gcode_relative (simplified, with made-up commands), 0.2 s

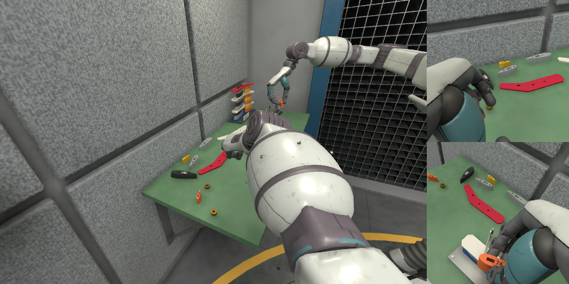R 549 -498 1095, -24 25 -94, 97 10 -22, 10, tips 22 42 153, 35 73 155, 9 72 154. L 675 -49 1025, -12 -43 -89, -97 25 1, 35, tips 23 -20 140, 24 -96 141, 8 -55 92. Base. Camera 587 525 1422, 28 -83 -49, -96 -28 -8

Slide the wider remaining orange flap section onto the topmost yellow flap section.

T1 G91 G1 X3.6 Y-28.6 Z3.0 A-0.2 B-0.2 C-13.8 S0.2
